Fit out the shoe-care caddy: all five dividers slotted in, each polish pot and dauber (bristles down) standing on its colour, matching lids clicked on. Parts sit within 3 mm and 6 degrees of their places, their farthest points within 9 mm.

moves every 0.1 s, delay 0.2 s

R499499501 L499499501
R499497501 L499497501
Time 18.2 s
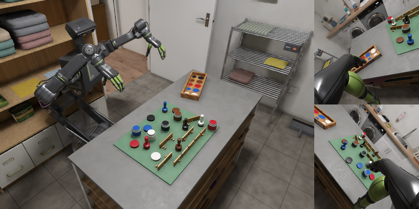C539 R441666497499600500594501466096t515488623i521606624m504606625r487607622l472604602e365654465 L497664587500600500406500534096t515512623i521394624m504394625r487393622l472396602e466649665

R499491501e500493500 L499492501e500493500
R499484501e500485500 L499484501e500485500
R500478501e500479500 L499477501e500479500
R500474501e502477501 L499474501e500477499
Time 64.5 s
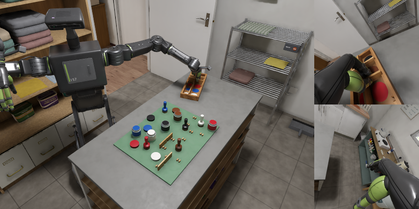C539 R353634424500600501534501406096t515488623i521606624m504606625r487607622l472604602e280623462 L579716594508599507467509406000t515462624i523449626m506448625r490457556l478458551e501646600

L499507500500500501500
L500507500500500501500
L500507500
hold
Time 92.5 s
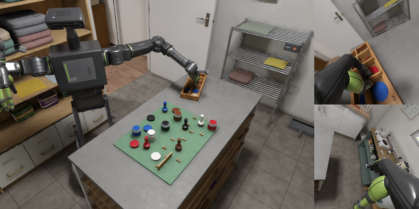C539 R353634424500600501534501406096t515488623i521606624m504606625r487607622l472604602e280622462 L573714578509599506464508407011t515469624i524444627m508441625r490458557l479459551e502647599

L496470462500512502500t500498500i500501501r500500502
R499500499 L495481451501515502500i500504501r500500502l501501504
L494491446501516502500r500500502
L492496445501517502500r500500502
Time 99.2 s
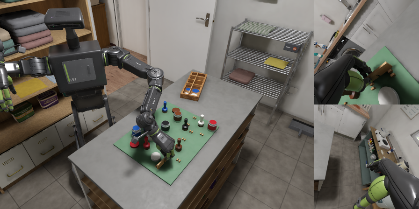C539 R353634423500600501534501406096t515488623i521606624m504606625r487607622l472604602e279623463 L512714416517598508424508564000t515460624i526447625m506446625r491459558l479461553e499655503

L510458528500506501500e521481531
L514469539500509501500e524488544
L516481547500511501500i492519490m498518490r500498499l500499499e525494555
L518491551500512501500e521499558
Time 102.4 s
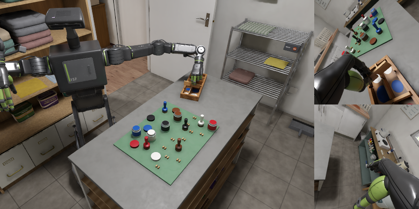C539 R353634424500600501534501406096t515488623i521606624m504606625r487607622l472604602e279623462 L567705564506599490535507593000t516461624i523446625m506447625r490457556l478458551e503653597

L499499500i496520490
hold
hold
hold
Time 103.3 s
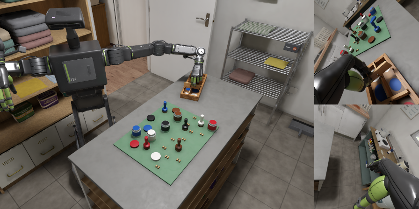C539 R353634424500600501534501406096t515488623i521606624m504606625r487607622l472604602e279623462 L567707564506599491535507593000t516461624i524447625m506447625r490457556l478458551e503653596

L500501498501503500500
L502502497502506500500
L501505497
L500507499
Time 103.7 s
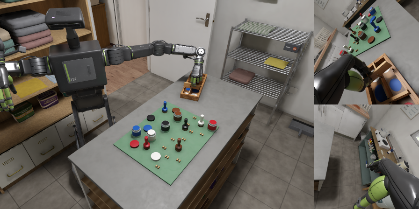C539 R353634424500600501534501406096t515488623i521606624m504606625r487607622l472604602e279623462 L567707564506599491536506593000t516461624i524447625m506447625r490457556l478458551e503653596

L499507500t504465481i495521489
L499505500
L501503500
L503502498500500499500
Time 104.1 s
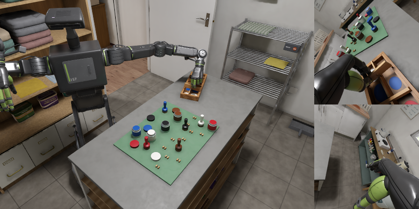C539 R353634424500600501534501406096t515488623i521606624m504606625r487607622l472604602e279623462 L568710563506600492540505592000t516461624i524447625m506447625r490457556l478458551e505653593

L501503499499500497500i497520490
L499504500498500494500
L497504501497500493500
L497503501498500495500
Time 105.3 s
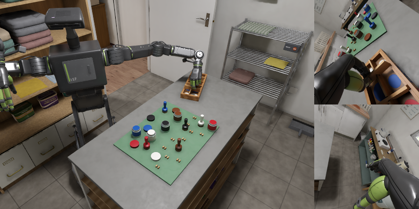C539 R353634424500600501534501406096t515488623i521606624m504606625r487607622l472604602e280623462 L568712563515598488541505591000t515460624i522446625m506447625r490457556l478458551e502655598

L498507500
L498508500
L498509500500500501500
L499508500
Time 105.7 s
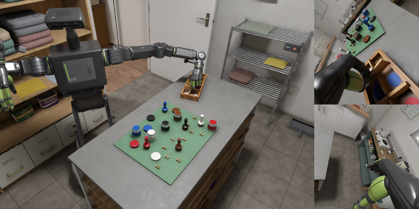C539 R353634424500600501534501406096t515488623i521606624m504606625r487607622l472604602e280623462 L568714563511598485546508589000t515461624i522446625m506447625r490457556l478458551e505655593

L499508500501500501500
L500509500
L500509500501500501500
hold
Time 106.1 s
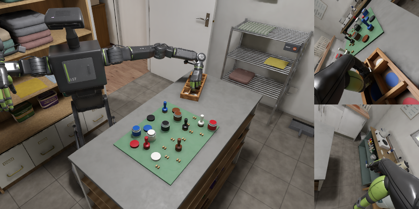C539 R352634424500600501534501406096t515488623i521606624m504606625r487607622l472604602e280623462 L568716563510598485545509589000t515461624i522446625m506448624r490457556l478458551e506656591

hold
L500503499t502469485i497518492m499515492
L499499499t501485495i499508497m499507497
L499498500t500501500i499500500m501500500
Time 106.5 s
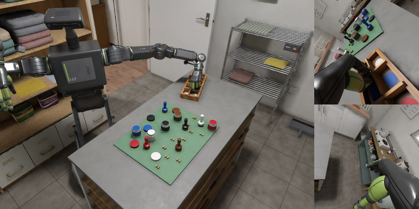C539 R352634424500600501534501406096t515488623i521606624m504606625r487607622l472604602e280623462 L567717563510598485545509589000t515461624i522446625m506448624r490457556l478458551e506656590

L498496500t499502500i497498500m501497500
L498491500t499504499i499496499m501496499
L498485498t499512500i500487500m500486500r500501502l500501501
L495475492500497500500t500526499i500474499m500476500r500502506l501502505
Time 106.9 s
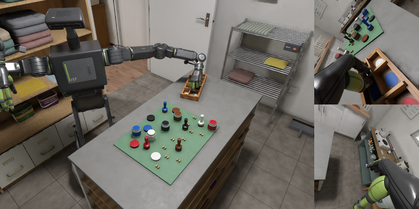C539 R353634424500600501534501406096t515488623i521606624m504606625r487607622l472604602e280623462 L567716563509599486545509589003t516463624i523445626m506446625r490457556l478458551e505656592

L490468485501493500500t500528500i500471500m500471501r500502504l500501504
L484474474502489501500t500520500i500480500r500503504l501502504
L478483463501485501500i501491500m500489500r500502504l501502503
L474491457501484501500l501501503
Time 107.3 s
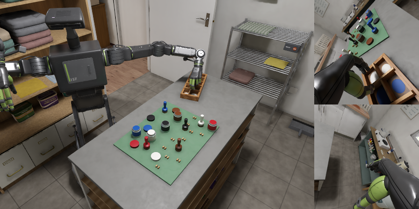C539 R353634424500600501534501406096t515488623i521606624m504606625r487607622l472604602e279623462 L566707560510599487541508591047t515485624i523422625m506424625r490459560l478460555e501654598

L473496455501484502500i501499500
L474498454501485502500r500500502l500500501e491499509
L474499455500486502500l500500502
L474499455500487502500r500499501
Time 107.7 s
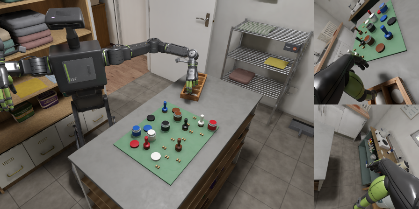C539 R353634424500600501534501406096t515488623i521606624m504606625r487607622l472604602e280623462 L555703543511599492519506598066t515494624i524413625m506413625r490461564l479461558e494653607

L473499455501488502500r500499501
L474499455501490502500
L474499455500491502500
L474499455500492502500
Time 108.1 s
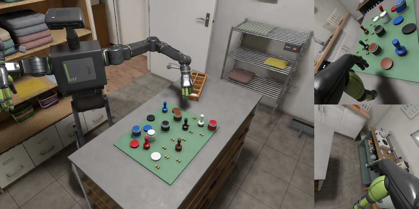C539 R353634424500600501534501406096t515488623i521606624m504606625r487607622l472604602e280622462 L544703524509599496499504600067t515494624i524412625m506413625r490460565l479461560e494650607

L474499456501493503500
L474499456501494503500
L474500456500495502500
L474500456500497502500
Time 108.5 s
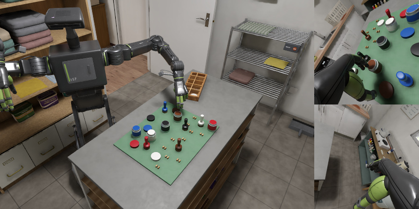C539 R353634424500600501534501406096t515488623i521606624m504606625r487607622l472604602e280622462 L533703505506600498487503599067t515494624i524412625m506413625r490460566l479461560e501645599

L475500457500498503500
L476501460
L479502464501500502500
L483502472
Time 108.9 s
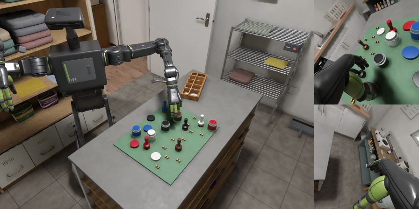C539 R353634424500600501534501406096t515488623i521606624m504606625r487607622l472604602e280622462 L521703485503600499482502598067t515494624i524412625m506413625r490460566l479461560e509645585

L487502479500500501500
L492502488
L496502495
hold
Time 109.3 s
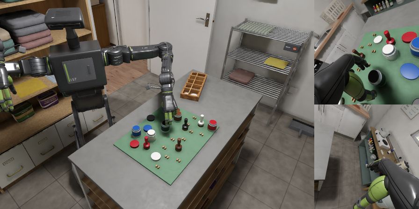C539 R353634423500600501534501406096t515488623i521606624m504606625r487607622l472604602e280622462 L514705472501600500482500598067t515494624i524412625m506413625r490460566l479461560e514647572

hold
hold
hold
hold
L500499502
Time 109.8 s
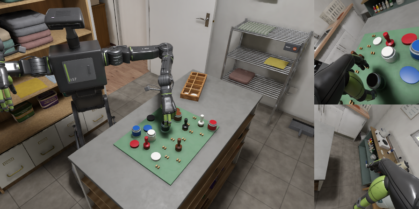C539 R353634423500600501534501406096t515488623i521606624m504606625r487607622l472604602e280623462 L513706471500600500482500598067t515494624i524412625m506413625r490460566l479461560e514647571

hold
L499499502
hold
hold
L499509501500501500500t500494500i500505500m500505500
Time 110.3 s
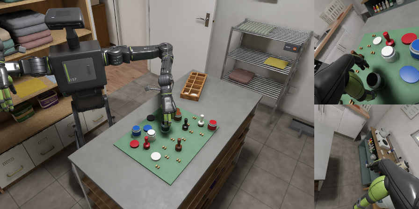C539 R353634423500600501534501406096t515488623i521606624m504606625r487607622l472604602e280623462 L513706471500600500482500598067t515494624i524412625m506413625r490460566l479461560e514647571

L499518501
L499518501t500494500i500505500m500505500
L499513501t500495500i500505500m500505500
L499506500t500495500i500505500m500505500
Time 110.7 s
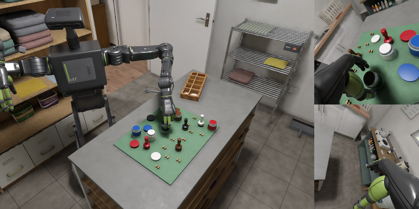C539 R353634423500600501534501406096t515488623i521606624m504606625r487607622l472604602e280622462 L513711471500600500483500599058t515489624i524417625m506417625r490460566l479461560e514647570

Li500505500m500505500
L499499501t500496500i500505500m500505500
Lt500501500i500505500m500505500
Lt500500501i500501500m500501500
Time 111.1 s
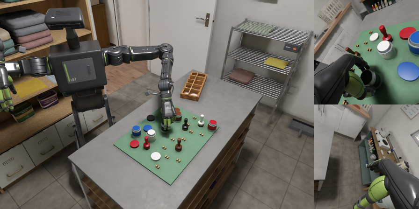C539 R353634423500600501534501406096t515488623i521606624m504606625r487607622l472604602e280622462 L513714471500600500483500599048t515485624i524422625m506422625r490460566l479461560e515648570

Lt501487498i499505499m500505498r500500499l500499499
Lt502472494i499510498m500510497r500500497l501500497
Lt503464490i498515497m499515495
L499497501t503467491i498516497r500500497l501499497
L499490500t503466490i498518496m499518495r500500497l501500497
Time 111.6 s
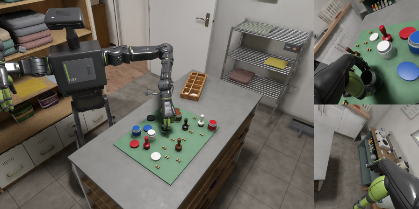C539 R353634423500600501534501406096t515488623i521606624m504606625r487607622l472604602e280622462 L513714471500600500483500599045t515483624i524424625m506424625r490460565l479461559e515648570

L500480501m500518495
L502468505499499500500r500500497l500500498
L504461511500496500500
L510464523500491500500r500499497l500500498
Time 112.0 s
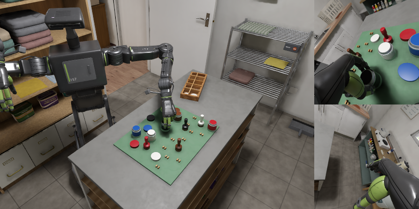C539 R353634423500600501534501406096t515488623i521606624m504606625r487607622l472604602e280623462 L513710471500600500483500599043t515482624i524424625m505424625r490460561l479461555e514647571

L517471534500487500500e490498532
Re501501499 L522481542500485500500l500499498e485502537
L523490546500484500500r499499498
L523495546500483500500
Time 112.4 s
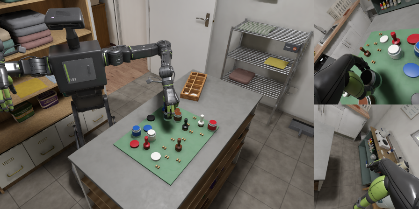C539 R353634423500600501534501406096t515488623i521606624m504606625r487607622l472604602e280623462 L518696480500600500471501596043t515482624i524424625m506424625r491459558l479461553e511646581

L523498547501482500500
L523499546500482500500r500498499l500499499
L523499546500483500500e477503528
L524498546500483500500e478503524
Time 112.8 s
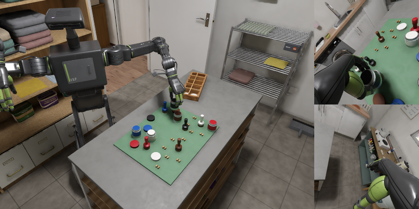C539 R353634424500600501534501406096t515488623i521606624m504606625r487607622l472604602e280623462 L528693501500600500448500585043t515482624i524424625m506424625r490459557l478459552e503646597

L524498546501483500500e479502522
L524499546501483500500e480501519
L523499546500483500500e479501519
L523498546500482500500e481499516
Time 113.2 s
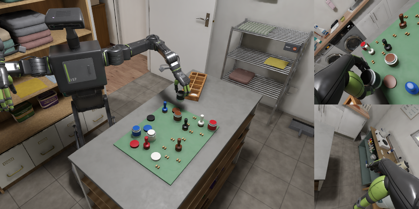C539 R353634424500600501534501406096t515488623i521606624m504606625r487607622l472604602e280623462 L539693521500600500427500569043t515482624i524424625m506424625r490457556l478458551e493647609

L523498546501482500500e484499513
L524499546501483500500e487501509
L524499546500483500500
L524498545500483499500
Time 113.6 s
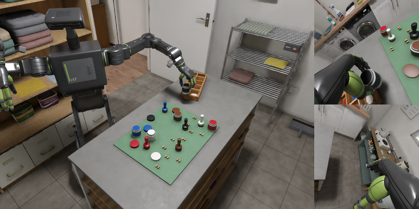C539 R353634424500600501534501406096t515488623i521606624m504606625r487607622l472604602e280623462 L550693541500600500412500547043t515482624i524424625m506424625r490457556l478458551e485647616

L523499545501482499500
L523498546501482500500
L523498545500483500500e497501502
L523498545500483499500e500502500
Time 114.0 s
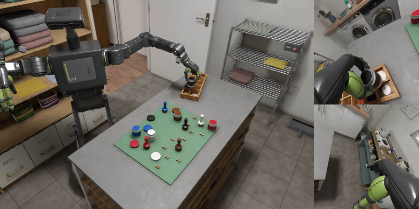C539 R353634424500600501534501406096t515488623i521606624m504606625r487607622l472604602e280623462 L561693561500600500402500522043t515482624i524424625m506424625r490457556l478458551e480647619

L524499545501483499500e503500498
L524499545501483500500e506498496
L523501545501482500500e508499494
L523502545501482500500e512501492
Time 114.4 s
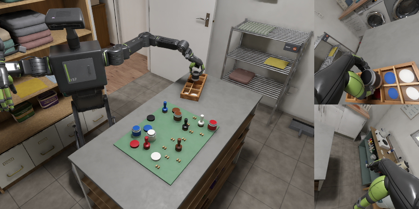C539 R353634424500600501534501406096t515488623i521606624m504606625r487607622l472604602e280623462 L572693581500600499400500496043t515482624i524424625m506424625r490457556l478458551e480647619

L523504544500483500500
L521507540500485499500t502466490
L518509534501487499500
L512511524501490499500
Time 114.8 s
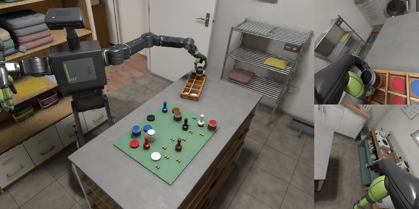C539 R353634424500600501534501406096t515488623i521606624m504606625r487607622l472604602e280623462 L583695602499600499405499470043t515482624i524425625m506424625r490457556l478458551e485647615

L508511515501493499500
L504508507
L501505501
hold
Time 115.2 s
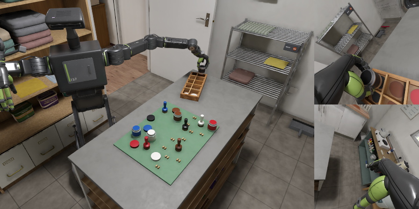C539 R353634424500600501534501406096t515488623i521606624m504606625r487607622l472604602e280623462 L589700613500600500411500455043t514482624i524425625m506424625r490457556l478458551e490649611

hold
hold
hold
hold
L499498498
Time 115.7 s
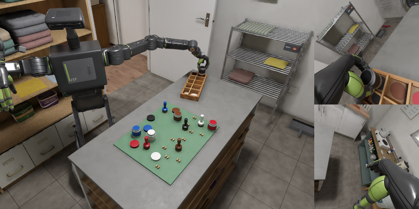C539 R353634424500600501534501406096t515488623i521606624m504606625r487607622l472604602e280623462 L589702614500600500411500455043t514482624i524425625m506424625r490457556l478458551e490649611

hold
L499498498
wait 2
L498501499
L497504498500499499500
L498511498
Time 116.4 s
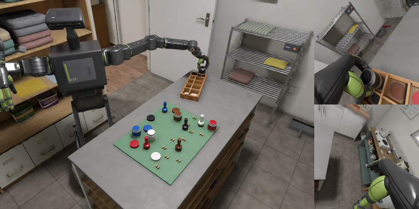C539 R353634424500600501534501406096t515488623i521606624m504606625r487607622l472604602e280623462 L589702614500600500411500455043t514482624i524425625m506424625r490457556l478458551e490649611

L499516499
L499516500
L499513499
L499508499
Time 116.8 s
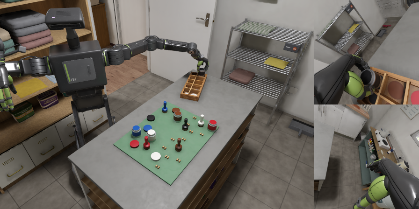C539 R353634424500600501534501406096t515488623i521606624m504606625r487607622l472604602e280623462 L589707613501600500411501454043t514482624i524425625m506424625r490457556l478458551e490651611

L499504499
L499501499
hold
hold
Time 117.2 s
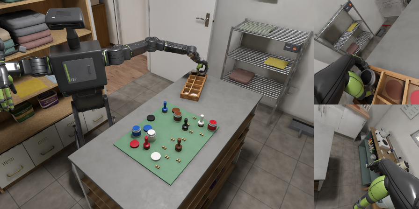C539 R353634424500600501534501406096t515488623i521606624m504606625r487607622l472604602e280623462 L589712613501600500411501454043t514482624i524425625m506424625r490457556l478458551e490652611

L500499499t503474493i498514497m500513496
Lt501491499i499505499m500505499
Lt500501500i500499500m500499500
Lt500503500i500497500m500497500
Lt500504500i500495500m500495500
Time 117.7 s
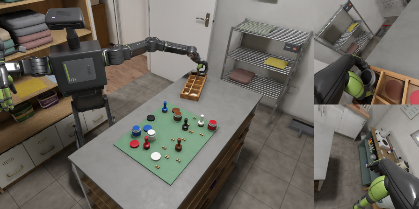C539 R353634424500600501534501406096t515488623i521606624m504606625r487607622l472604602e280623462 L589712613501600500411501454044t514483624i524424625m506424625r490457556l478458551e491653611

Lt500513500i500486500m500487500r500502504l500501504
Lt501511500i500490500m500490500l500501503
Lt501506500i500494500m500494500r500502507l501502506
Lr500500504l500500503
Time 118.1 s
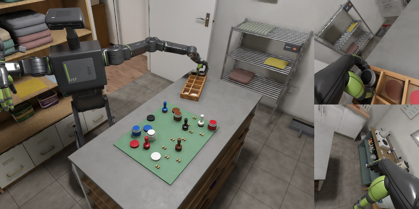C539 R353634424500600501534501406096t515488623i521606624m504606625r487607622l472604602e280623462 L589712613501600500411501454056t514489624i524418625m506418625r490457556l478459552e491653611

Li500501500r500500504l500500503
Lt500499500m501501500r500500502l500500502
L499497499r500500502
L499495499r500500502
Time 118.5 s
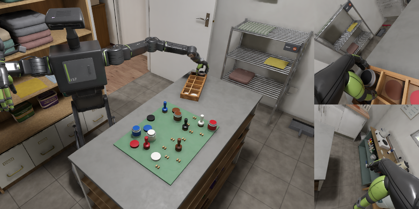C539 R353634424500600501534501406096t515488623i521606624m504606625r487607622l472604602e280623462 L589712613501600500411501454068t515495624i524412625m506412625r490459563l478460557e491653611

L499490499l501500501
L498484498r500501501
L496473493500502500500
L493466484500504500500l500501501
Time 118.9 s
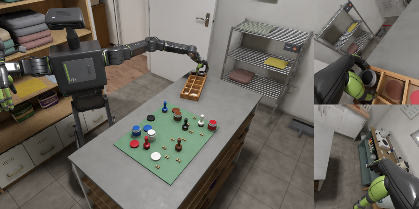C539 R353634424500600501534501406096t515488623i521606624m504606625r487607622l472604602e280623462 L589710613501600500411501454067t515495624i524412625m507412625r490459565l478460558e490652611

L486471470500507500500
L481482458500510500500
L478491452500512500500
L477496450500512501500e493501505
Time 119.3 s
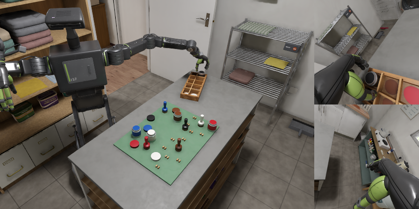C539 R353634424500600501534501406096t515488623i521606624m504606625r487607622l472604602e280623462 L586699606501600500409501459067t515494624i524412625m507412625r490460566l479461560e487647614

L478499450500512501500
L478499449499512500500
L477499451500512500500
L477499451500512501500
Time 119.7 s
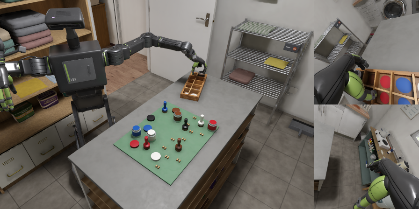C539 R353634424500600501534501406096t515488623i521606624m504606625r487607622l472604602e280623462 L576697585501600500403501477067t515494624i524412625m507412625r490460566l479461560e483647617

L477499450500512501500
L477499450499512500500e509501494
L478500450499512500500e510502493
L478500451500512501500e512503490
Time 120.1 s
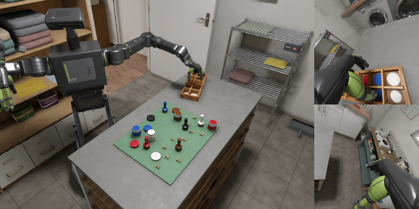C539 R353634424500600501534501406096t515488623i521606624m504606625r487607622l472604602e280623462 L566697564501600500400501494067t515494624i524412625m507412625r490460566l479461560e484646616

L477499451500512501500
L477499451500512500500
L477500451500512500500
L478499451500512500500
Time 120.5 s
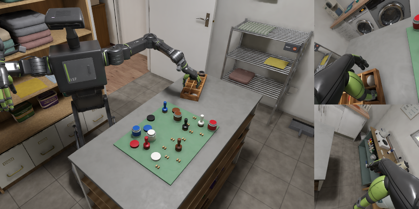C539 R353634424500600501534501406096t515488623i521606624m504606625r487607622l472604602e280623462 L556697543501600500401501512067t515494624i524412625m507412625r490460566l479461560e490646612

L478500451500512501500
L477501451500512501500
L477503451499512500500
L478504452499512500500
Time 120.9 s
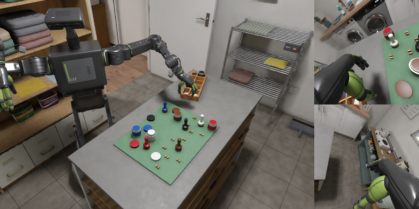C539 R353634424500600501534501406096t515488623i521606624m504606625r487607622l472604602e280623462 L546697521500600500405500530067t515494624i524412625m507412625r490460566l479461560e498646603

L480507457500511500500
L482510463500509500500
L487512473500507500500
L492513483499505500500
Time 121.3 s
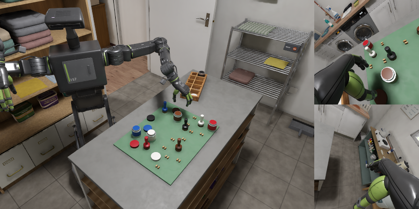C539 R353634424500600501534501406096t515488623i521606624m504606625r487607622l472604602e280623462 L537699501500600500412500547067t515494624i524412625m507412625r490460566l479461560e507645590

L495510492
L498505498
L499501501500500500500
hold
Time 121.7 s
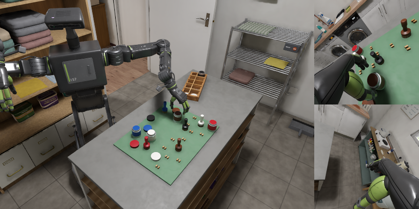C539 R353634423500600501534501406096t515488623i521606624m504606625r487607622l472604602e280623462 L533705492500600500415500553067t515494624i524412625m507412625r490460566l479461560e510646583

hold
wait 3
L500499502
hold
hold
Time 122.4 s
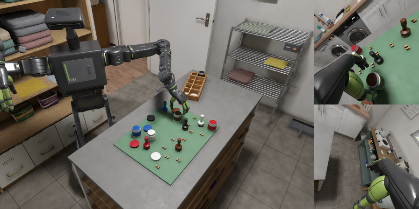C539 R353634424500600501534501406096t515488623i521606624m504606625r487607622l472604602e280623462 L532706492500600500415500553067t515494624i524412625m507412625r490460566l479461560e510646583

hold
L499509500t500495500i500505500m500505500
L499519500500500499500
L499519500t500495500i500505500m500505500
